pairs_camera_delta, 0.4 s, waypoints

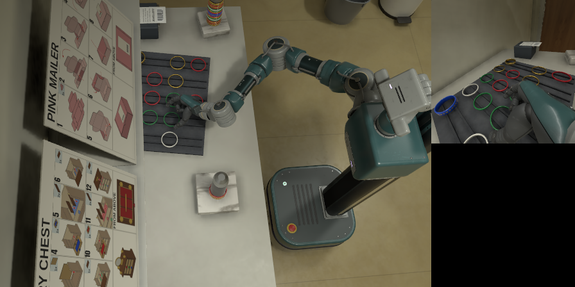R -156 -102 1609, -70 47 54, -35 -88 31, 51, tips 15 2 125, 15 92 126, 6 43 74, -10 40 66, -21 39 60. Base. Camera 1514, 8 -36 -93

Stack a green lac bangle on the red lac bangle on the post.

position x=-1 y=+8 z=+19 grip=-7 thumb thumb_x=+0 thumb_y=+6 thumb_z=+0 index index_x=+1 index_y=-6 index_z=+0 middle middle_x=+0 middle_y=+0 middle_z=+0 ring ring_x=+0 ring_y=+0 ring_z=+0 little little_x=-1 little_y=+0 little_z=-1 | base forward=+0 left=+0 turn_left=+0.0
